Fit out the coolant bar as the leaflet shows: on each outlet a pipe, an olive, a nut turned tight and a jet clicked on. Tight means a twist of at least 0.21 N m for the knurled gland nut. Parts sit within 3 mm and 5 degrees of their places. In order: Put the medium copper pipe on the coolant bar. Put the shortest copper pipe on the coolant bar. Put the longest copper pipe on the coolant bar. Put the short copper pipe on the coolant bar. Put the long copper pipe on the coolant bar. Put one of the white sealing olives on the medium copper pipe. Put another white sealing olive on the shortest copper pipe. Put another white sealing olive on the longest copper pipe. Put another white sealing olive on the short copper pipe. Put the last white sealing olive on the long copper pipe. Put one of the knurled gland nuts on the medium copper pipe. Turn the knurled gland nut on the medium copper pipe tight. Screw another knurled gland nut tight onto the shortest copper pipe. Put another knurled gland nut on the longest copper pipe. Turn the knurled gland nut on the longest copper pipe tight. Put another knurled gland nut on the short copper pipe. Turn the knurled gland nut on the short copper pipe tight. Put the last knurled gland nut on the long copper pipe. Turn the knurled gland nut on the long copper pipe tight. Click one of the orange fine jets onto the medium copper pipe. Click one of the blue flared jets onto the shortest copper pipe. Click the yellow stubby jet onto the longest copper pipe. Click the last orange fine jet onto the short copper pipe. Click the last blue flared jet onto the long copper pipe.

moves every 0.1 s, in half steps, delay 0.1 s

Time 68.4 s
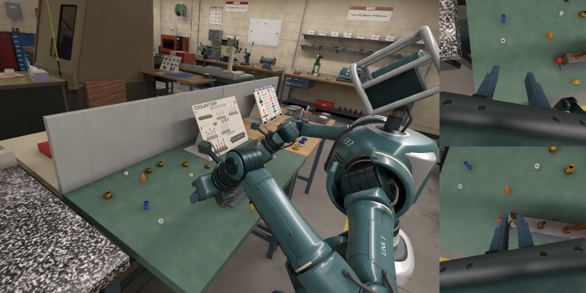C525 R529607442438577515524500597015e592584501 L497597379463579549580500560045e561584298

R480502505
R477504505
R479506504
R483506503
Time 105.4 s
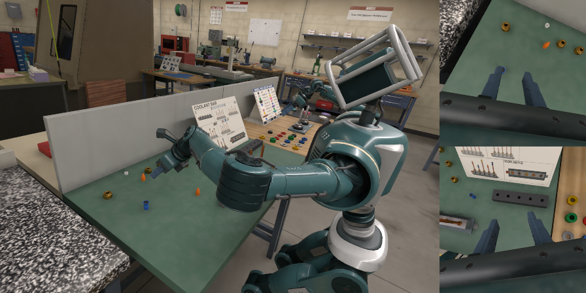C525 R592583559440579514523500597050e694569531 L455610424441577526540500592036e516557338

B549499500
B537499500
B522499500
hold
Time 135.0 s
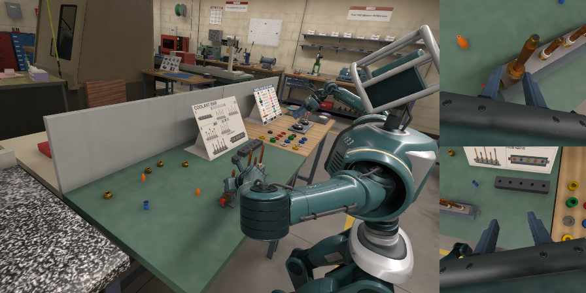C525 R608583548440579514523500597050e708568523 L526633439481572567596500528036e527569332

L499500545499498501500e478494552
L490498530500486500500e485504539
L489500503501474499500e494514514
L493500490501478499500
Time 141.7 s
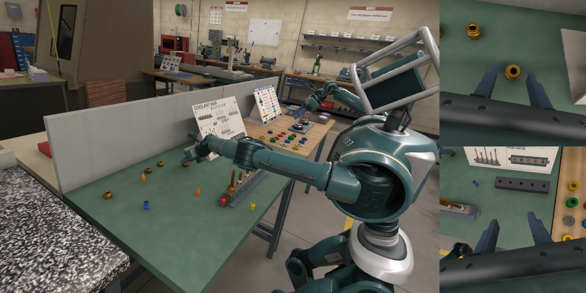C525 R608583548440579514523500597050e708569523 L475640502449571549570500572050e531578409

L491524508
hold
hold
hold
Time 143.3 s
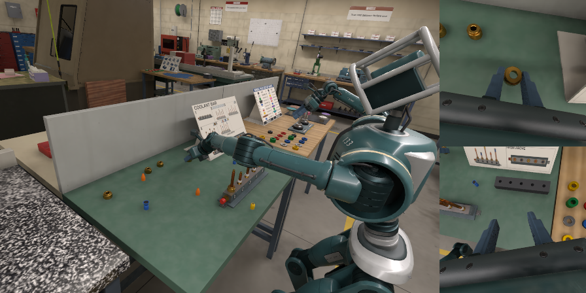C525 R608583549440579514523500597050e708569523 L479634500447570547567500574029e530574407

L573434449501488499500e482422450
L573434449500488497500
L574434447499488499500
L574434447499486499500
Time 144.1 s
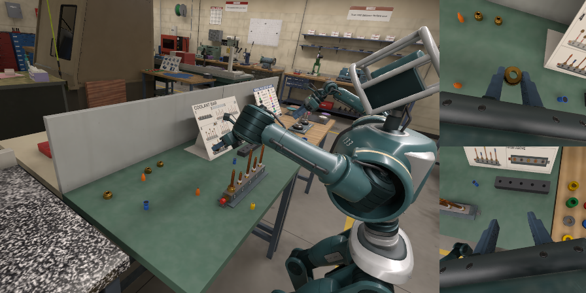C525 R608583549440579514523500597050e708569523 L509607479439570538553500585029e526546388

L580446445499486499500e517452483
L583456442499486499500e519456488
L586466439499486499500e520462495
L584496440500486500500e518474507
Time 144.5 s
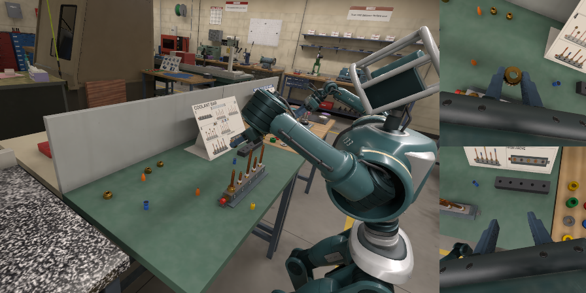C525 R608583549440579514523500597050e708568523 L527596467436571531544500590029e530536384

L576530446500488500500e514490523
L557566458499488499500e506512541
L537590475499488499500
L519590488499492499500
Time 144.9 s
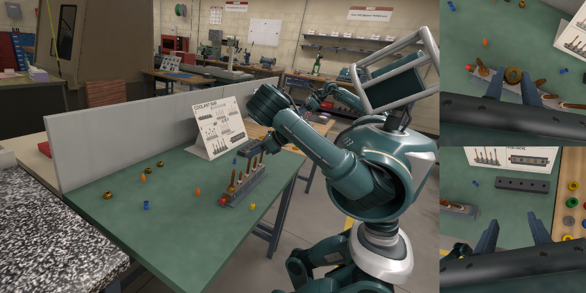C525 R608583548440579514523500597050e708569523 L541604457434570526536500593029e532533388

L509572494499494499500
L503540497
hold
L500502500
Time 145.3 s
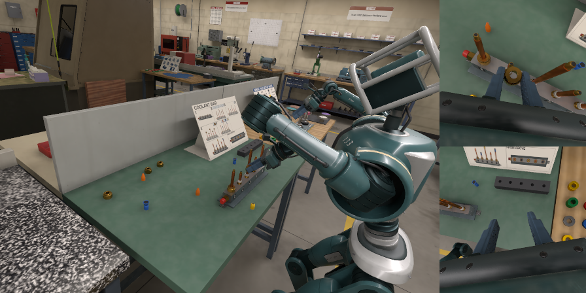C525 R608583549440579514523500597050e708568523 L542617455433571523532500595029e531541397

hold
hold
L489500503
L476504507
L467506507
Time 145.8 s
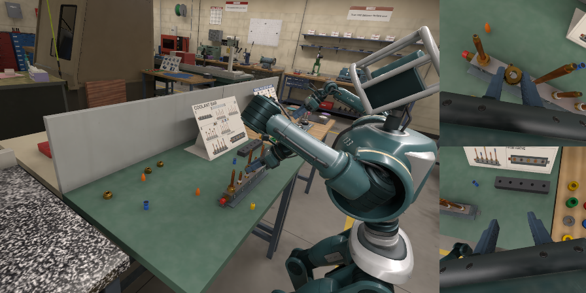C525 R608583549440579514523500597050e708568523 L541617456433571523532500595029e531542396

L470506507
L479506504e499496493
L486506503e501498499
L493506501501500501500
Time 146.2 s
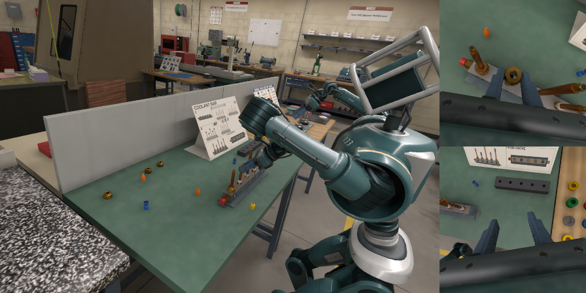C525 R608583549440579514523500597050e708568523 L535619457433571523532500595029e530542394

L497510500
L500518500
L501524501
L500526500
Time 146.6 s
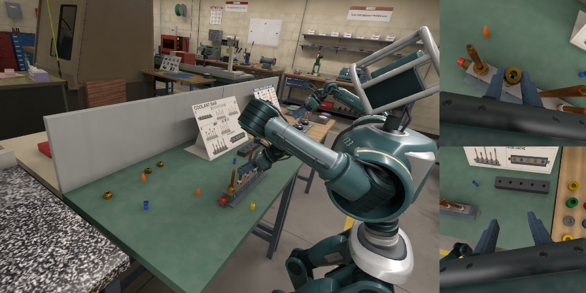C525 R608583549440579514523500597050e708569523 L535622457433571523532500595029e529544394

L500524500
L500524500
L501524499
L500516500
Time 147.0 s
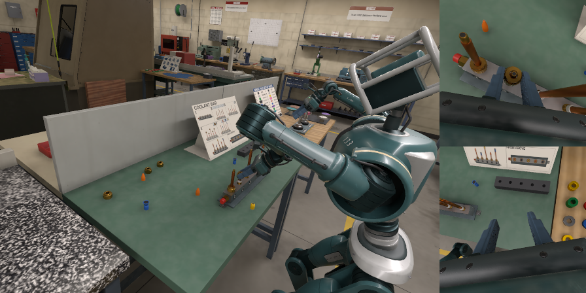C525 R608583549440579514523500597050e708569523 L535627457433571523532500595029e529547396

hold
hold
hold
L500518500
L500534500500502500500
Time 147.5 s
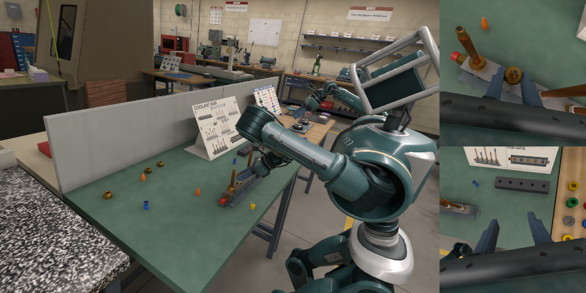C525 R608583549440579514523500597050e708569523 L535628457433571523532500595029e529549397

L500528500500514500500e496510499
L500510500500528500500e495492480
L501504501500536500500
L501504501497534500500
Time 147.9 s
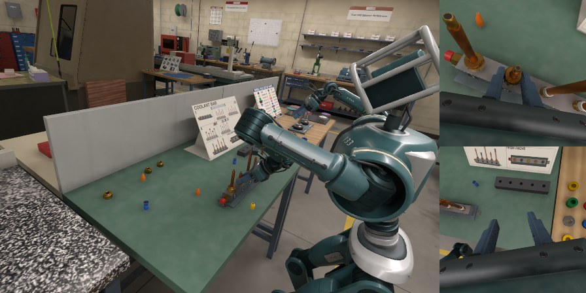C525 R608583548440579514523500597050e708568523 L535633457435570530541500591029e527550396

L500504500497522500500
L500504500
hold
hold
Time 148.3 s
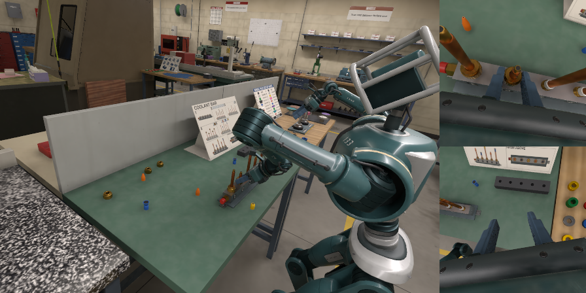C525 R608583548440579514523500597050e708568523 L535633457441570540555500583028e526549391

L500504500499500499510
L500504500499500499507
hold
hold
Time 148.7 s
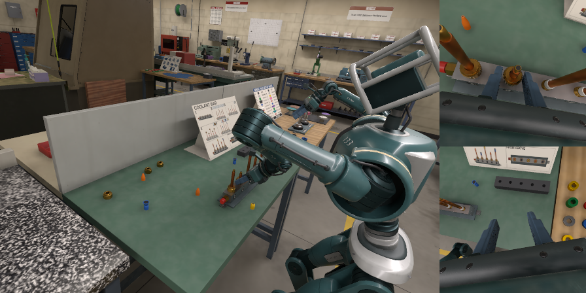C525 R608583549440579514523500597050e708568523 L535633457441571539555500583035e526549391

L497500494
L492502489499500499500
L499504482497500497500
L516502473
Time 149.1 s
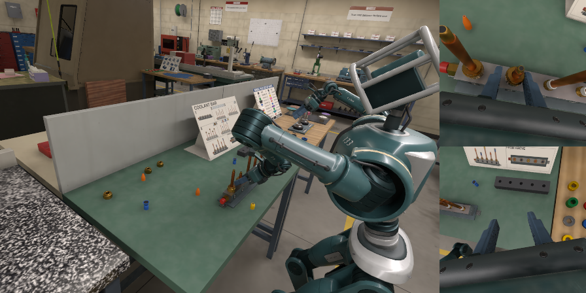C525 R608583549440579514523500597050e708568523 L534633456442571540556499583037e525549389

L527502482e507498516
L528502503
L502502531
L458500552
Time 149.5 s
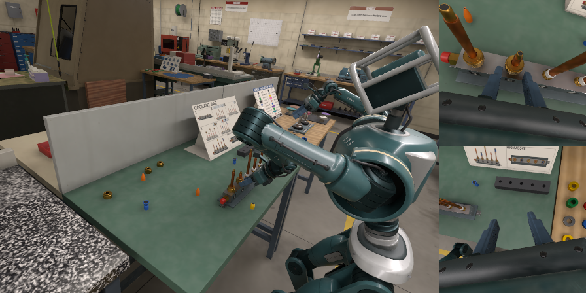C525 R608583548440579514523500597050e708568523 L539634456442572539556500583036e526549392

L440498542e496498487
L452498511e493494473
L492498474e492494469
L543500450e496498487
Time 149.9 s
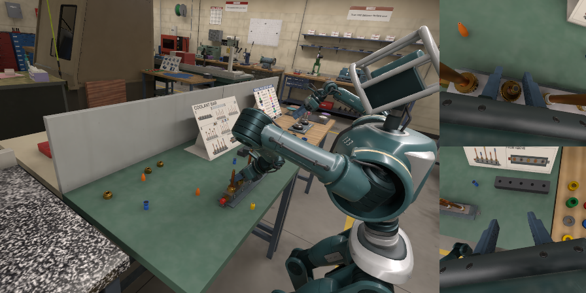C525 R608583549440579514523500597050e708568523 L529634460442572538555500583036e526549390

L561500457e504500513
L547500491e511504531
L507502527e510504527
L458500552e503502509
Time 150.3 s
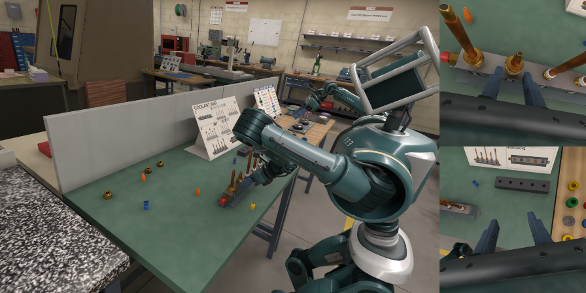C525 R608583548440579514523500597050e708569523 L539634456442572539555500583036e526549392

L440498542e495500486
L453498509e489496469
L493498473e492496472
L543500450e496496487
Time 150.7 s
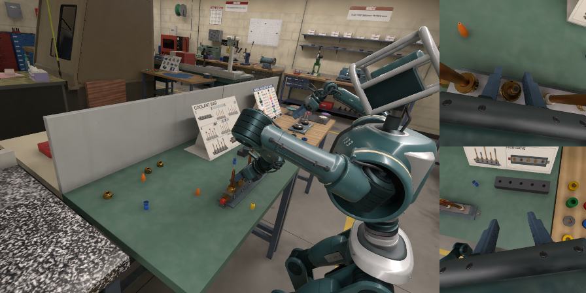C525 R608583549440579514523500597050e708569523 L529634460442572538555500583036e526549390

L561500457e504502513
L547500491e509502530
L507502527
L458502552
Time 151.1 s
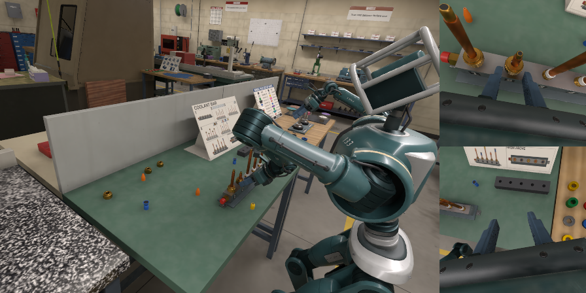C525 R608583548440579514523500597050e708569523 L539633456442572539556500583036e526549391

L440500542
L455498511e491492470
L493498473e495490474
L542500448e497496489
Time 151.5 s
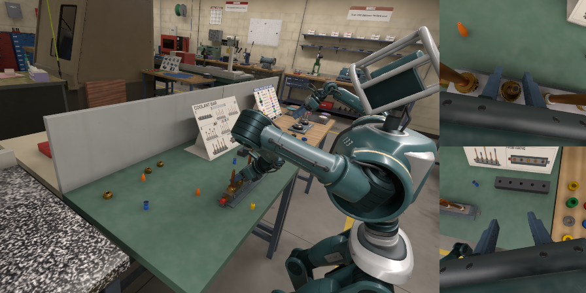C525 R608583549440579514523500597050e708569523 L529634460442572538555500583036e525550390

L561502457e504504513
L547502491e508506531
L507502527e509506530
L458500552e503502509
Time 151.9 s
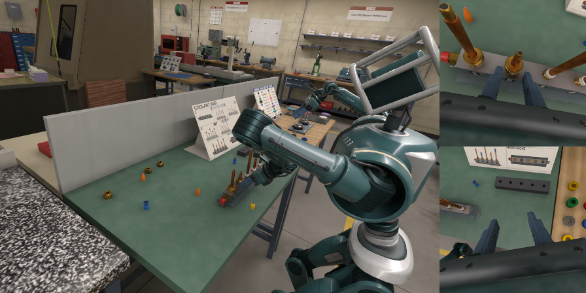C525 R608582548440579514523500597050e708568523 L539633456442572539555500583036e526550391

L440498542e497502489
L455498511e491498470
L493498473e492498472
L542500448e496498487
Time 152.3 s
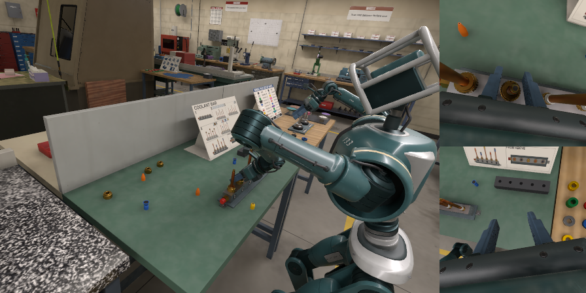C525 R608583549440579514523500597050e708568523 L529634460442572538555500583036e525550390

L560502458e504502513
L547502491e511504531
L508502528e508502526
L458500552e501502507
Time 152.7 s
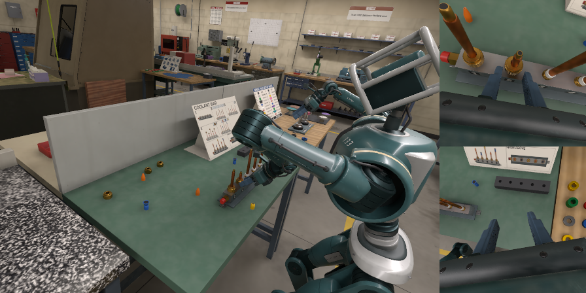C525 R608583548440579514523500597050e708569523 L539634456442572539555500583036e526550391

L440498542e495500486
L452498511e491498470
L493498473e492498472
L542500448e496498487
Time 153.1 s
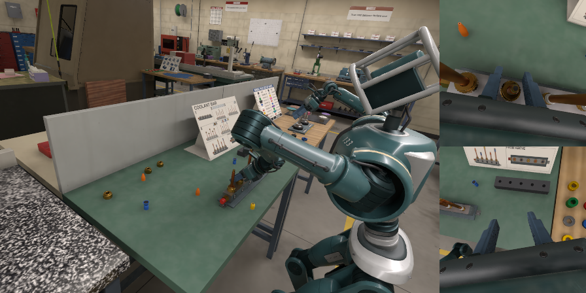C525 R608583549440579514523500597050e708569523 L529634460442572538555500583036e525550390

L560502458e504502513
L547504491e509506533
L507502527e510502527
L458500552e503502509
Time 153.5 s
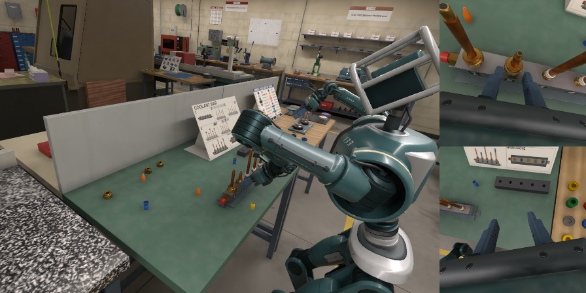C525 R608583548440579514523500597050e708568523 L539634456442572539556500583036e526550391

L440498542e495500486
L452498511e491498470
L493498473e492498472
L543500450e496500487
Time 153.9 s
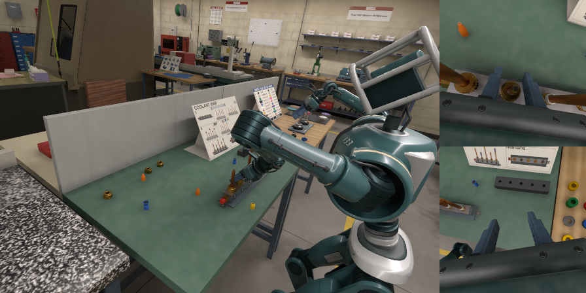C525 R608583549440579514523500597050e708568523 L529634460442572538555500583036e525550390

L560500458e504502513
L548502489e509504530
L508502528e508504528
L458502552e503502509
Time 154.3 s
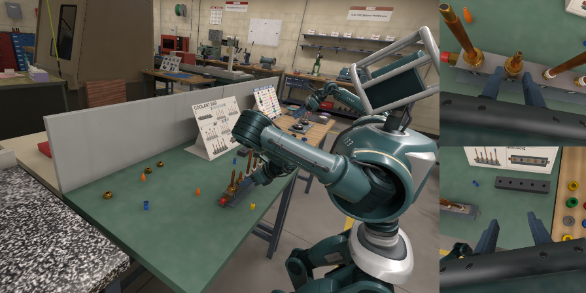C525 R608583548440579514523500597050e708569523 L539634456442572539556500583036e526550391

L439498543e495498486
L455496511e491498470
L493498473e492498472
L542500448e496500484
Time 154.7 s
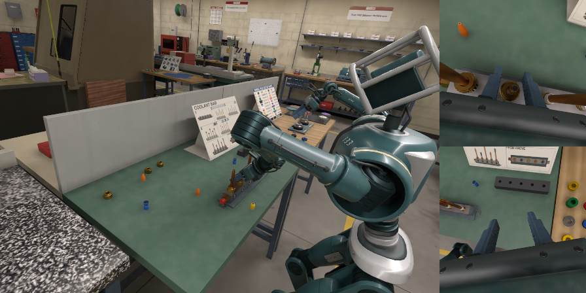C525 R608583549440579514523500597050e708568523 L529634460442572538555500583035e525550390

L561502460e504502513
L554504487
L522498517
L481500535
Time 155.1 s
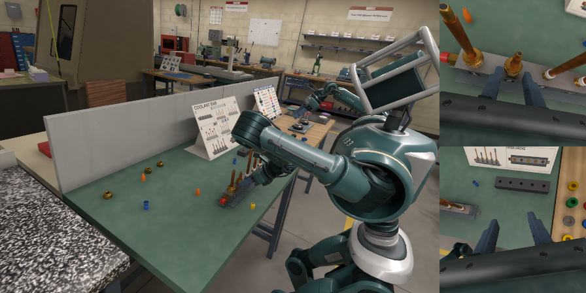C525 R608582548440579514523500597050e708569523 L539633456442572539555500583036e525551391

L469502525500492500500
L477510508501478499500e503506514
L496506493501476499500
hold
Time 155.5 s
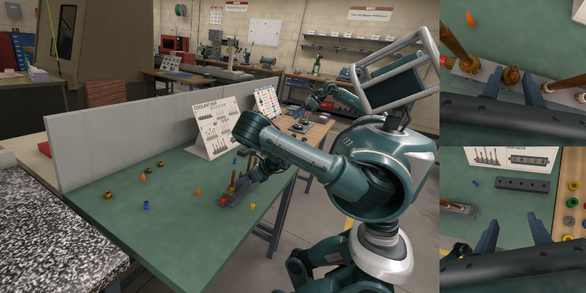C525 R608583549440579514523500597050e708569523 L535634458438572531546501589035e526551394

hold
hold
L500500500500500500500
L500500500500500500464
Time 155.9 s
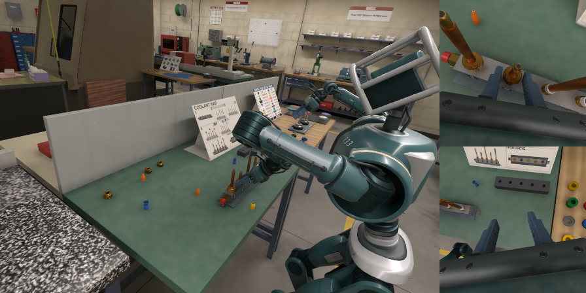C525 R608583549440579514523500597050e708569523 L535634457437572530543500590035e527552395

hold
L500500500
hold
L500500500500508500500
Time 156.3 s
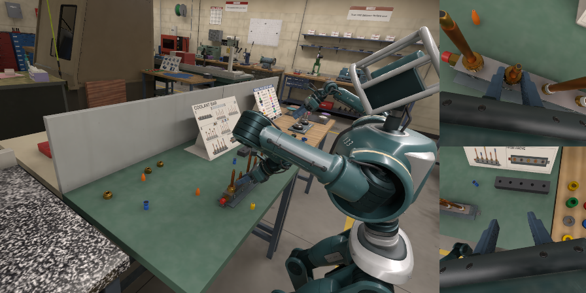C525 R608583549440579514523500597050e708569523 L535634457437572530543500590028e527552395

L500500500500524500500
L499500501500536500500
L499500501499542501500
L501500501499534501500e492486463
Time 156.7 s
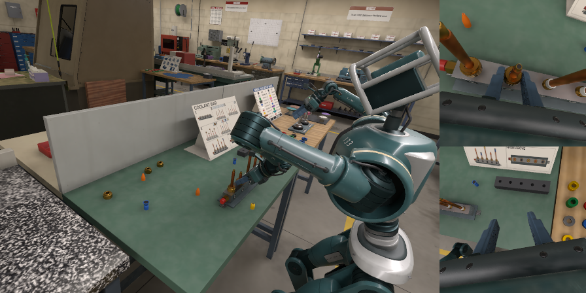C525 R608583548440579514523500597050e708569523 L535634457443572541558500582029e525551390

L503500500497518500500
L503500497
hold
hold
L503500497500518500500e491508470
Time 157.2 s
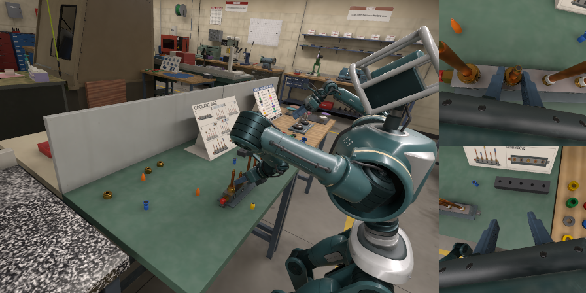C525 R608583549440579514523500597050e708569523 L535634457448572546566500575029e524550385

L503500497499532501500e482518445
L503500497499524501500
hold
L500500497499502499500
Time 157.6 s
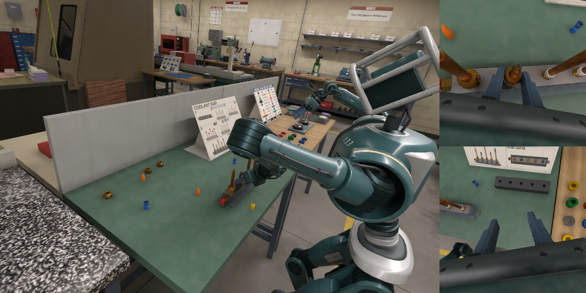C525 R608583548440579514523500597050e708569523 L535634457455572553576500565029e522552378

hold
hold
L501500499499500501521
hold
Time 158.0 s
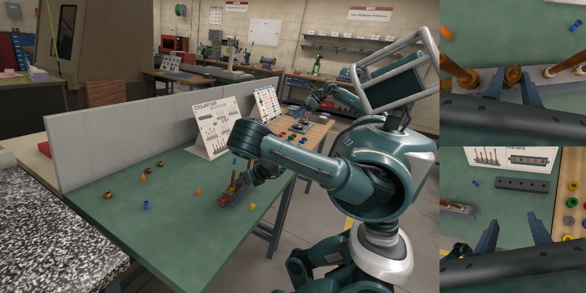C525 R608583549440579514523500597050e708569523 L535634457456572554577500564029e522552377

L500500500500500500500
hold
L500496500
L504472493e496500476
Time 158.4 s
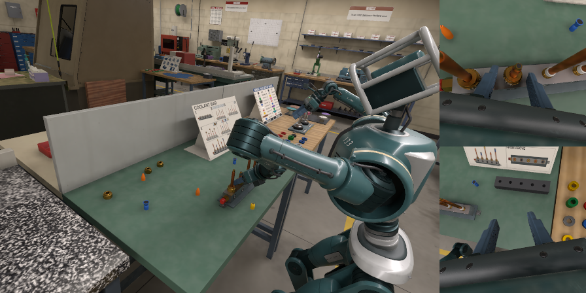C525 R608583549440579514523500597050e708569523 L535634457456572554577500564050e522552377

L510444487500498500500e499486465
L510418485500494500500e510458468
L504404487499488499500e519436473
L486406494499484499500e522438473
